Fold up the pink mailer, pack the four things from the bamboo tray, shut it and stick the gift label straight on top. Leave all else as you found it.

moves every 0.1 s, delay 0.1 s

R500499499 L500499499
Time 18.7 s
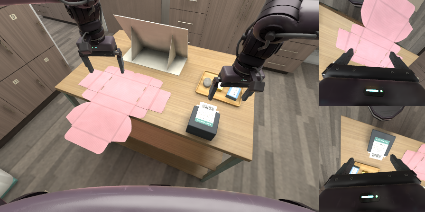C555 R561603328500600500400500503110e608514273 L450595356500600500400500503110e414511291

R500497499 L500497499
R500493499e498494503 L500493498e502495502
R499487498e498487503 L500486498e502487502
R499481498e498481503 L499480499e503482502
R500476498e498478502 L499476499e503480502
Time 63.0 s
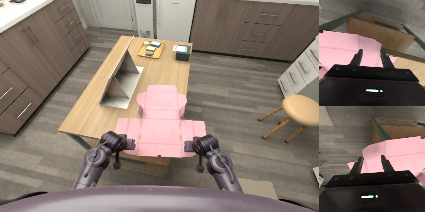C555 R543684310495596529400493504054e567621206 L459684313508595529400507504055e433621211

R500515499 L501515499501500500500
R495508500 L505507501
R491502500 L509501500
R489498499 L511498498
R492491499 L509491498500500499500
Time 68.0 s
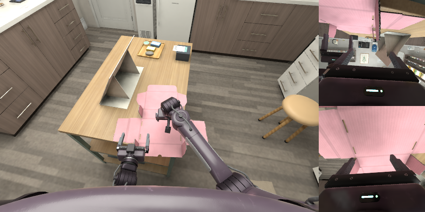C555 R514678348503597525400502504108e557623255 L472666321504528596400500504110e406615231

R499523500 L500541500e518510505
R500518499 L500525499500500500500
R500514499
R500512499
R501511499 L500500500
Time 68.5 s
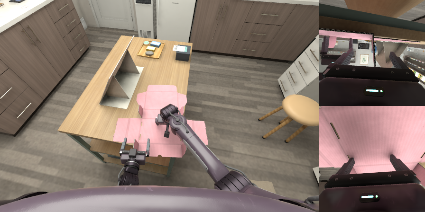C555 R513690348503597526400502504108e556623256 L471680322504527596400500504110e412619232

R502514498 L501502506
R502518498 L501503513
R502518498 L500501515499500500500
L500499514498500500500
L500498513496500500500
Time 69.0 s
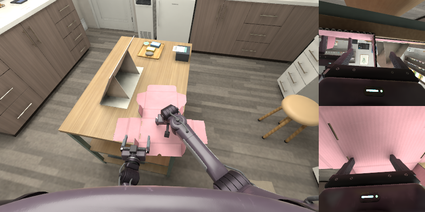C555 R513691351501596527400500504107e555623259 L471680328504528596400500504110e413620236

L500497511493500500500
L500500513489500501500
L501503514485500501500
L500505516483500501500
L500506517482500500500
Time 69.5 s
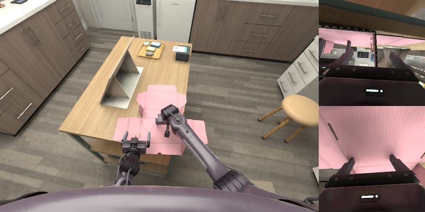C555 R513690351501596527400500504107e555623259 L472680333504546589400500504110e410618239

L500508517481500500500
L500510517482500501500e498497515
L500509518487500501500e501499514
L500508519492500501500
L500509519494500500500
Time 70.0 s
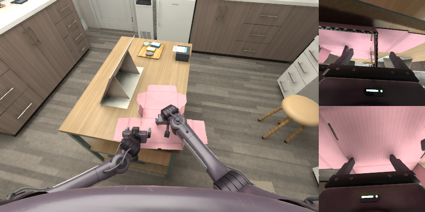C555 R513691351501596527400500504107e555623259 L472683340503570571400500504110e408617245

L500511519495501500500
L500513517496501500500
L499514515496500500500
L499515512496500501500
L500516510496500501500
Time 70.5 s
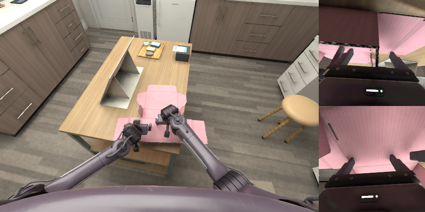C555 R513691351501596527400500504107e555623259 L472686348503577564400500504110e412619249

L500515508
L500514506499501500500
L499514502
L499514499
hold
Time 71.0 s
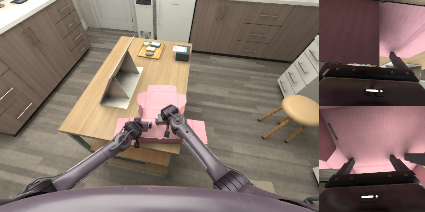C555 R513691351501596527400500504107e555623259 L473690352503579561400500504110e417620253

hold
R502498498499500498474
R502477498499500498460
R502458502499500498460
R505453505498500499460
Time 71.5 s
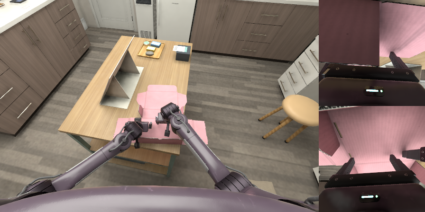C555 R513684349503597526400502504100e556623256 L473689351503579561400500504110e416620251

R514463515494500500460
R524476525490500501467
R528488531487500501500
R529496532486500501485
R529503531487500501500
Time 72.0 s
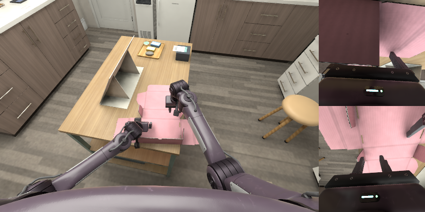C555 R524669361502600510400501504044e550618267 L473689351503579561400500504110e417620251

R526510528488500501497
R517521518492500501500
R508531508
R503531501
R501522500500501500474
